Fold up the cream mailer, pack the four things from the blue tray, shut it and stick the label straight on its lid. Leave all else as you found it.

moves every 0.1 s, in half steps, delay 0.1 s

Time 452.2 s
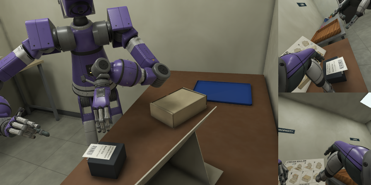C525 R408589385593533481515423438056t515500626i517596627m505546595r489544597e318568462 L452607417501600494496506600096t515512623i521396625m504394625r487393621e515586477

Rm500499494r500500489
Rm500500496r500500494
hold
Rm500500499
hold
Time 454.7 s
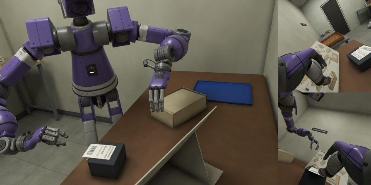C525 R414622408587549508549414485012t515527624i516565624m506543573r490540565e332581455 L507594415493597475527526593035t515481624i521431625m504431625r487430622e550554516

R513524499t500497501i499505501m500500502r500500501 Lt500493499i500502499m500501499
Rm500500501 Lt500499500i500496500m500499500
Lm500499500
Li500498501
hold
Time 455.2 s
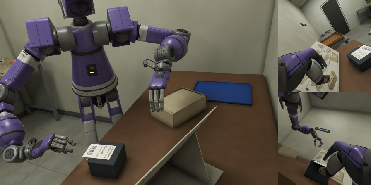C525 R416628408587549508550414487016t515525624i515569625m506544574r490540566e334583455 L507594415493597475527526593029t516475624i521431625m504431625r487430621e550554516

L499500501
hold
L500500503
R501500501
hold
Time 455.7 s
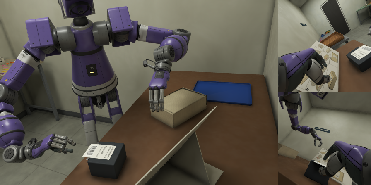C525 R416627408587549508550414487016t515525624i515569625m506544574r490540566e334583455 L507594415493597475527526593030t515475624i521431626m504431625r487430621e550554516

hold
R523504498
R544508494500498500500
R557510493
R548510492
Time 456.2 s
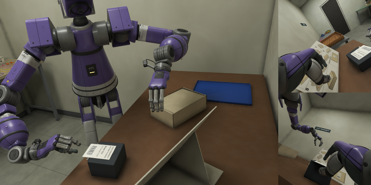C525 R422629407587549509550414487017t515525624i515569625m506544574r490540566e337584453 L507594415493597475527526593030t515475624i521431626m504431625r487430621e550554517

R541506494
R534502492
R533502491
R528502492
R520500495
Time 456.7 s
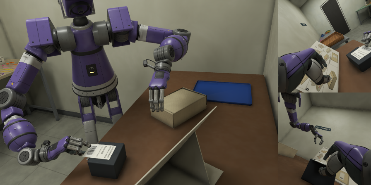C525 R433630405587549509550414487017t515525624i515569625m506544574r490540566e344587450 L507594415493597475527526593030t515475624i521431626m504431625r487430621e550554517

hold
hold
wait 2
Rt500504500i500498500
Rt500506500i500495500
hold
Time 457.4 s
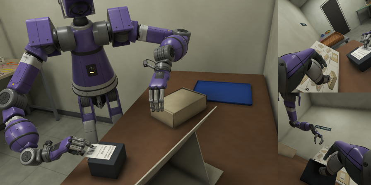C525 R434630405587549509550414487014t515527625i515568625m506544574r490540566e346588450 L507594415493597475527526593030t515475624i521431626m504431625r487430621e550554517

Rt500505500i500495500
Rt499504500i500495500
Rt499504500i500495500
Rt500505500i501495500
Rt500505500i500495500
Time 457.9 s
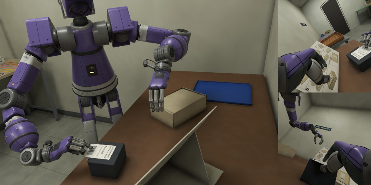C525 R434630405587549509550414487003t515534625i516560626m506544574r490540566e346588450 L507594415493597475527526593030t515475624i521431626m504431625r487430621e550554517

Rt500505500i500495500
Rt500505500i501495500
Rt500505500i501494500
Rt500503499i500496499
Rt501508496i501491496m500500498r500500498
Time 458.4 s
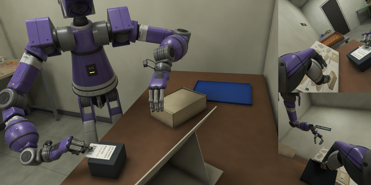C525 R434630405587549509550414487000t515540625i516555626m506544574r490540566e346588450 L507594415493597475527526593030t515475624i521431626m504431625r487430621e550554517

Rt502513494i503486493m500500497r500500497
Ri503485494m500500497r500500497
R499500501t501511496m500500497r500500497
R496488501m500500497r500500497
R496474501501500501500t501510496m500500497r500500497
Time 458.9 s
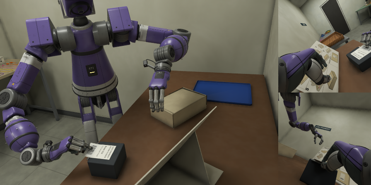C525 R435629405587549509550414487000t515542623i518553625m506544570r490540561e345588450 L507594415493597476527526593030t515475624i521431626m504431625r487430621e550554517

R493462501i501487494m500500497r500501497
R494456500500502500500
R494448500t502511496m500500497r500501497
R496442501
R496436501t503511496m500500497r500501498
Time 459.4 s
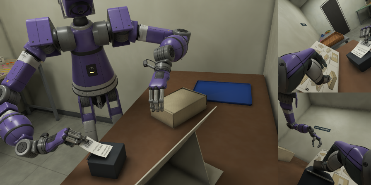C525 R433618405586549508550415486000t514542623i517552625m506544566r490541557e339583450 L507594415493597475527526593030t515475624i521431626m504431625r487430621e550554517

R496434501
R493424501
R491424503m500501499r500501500
R491450503
R496482501
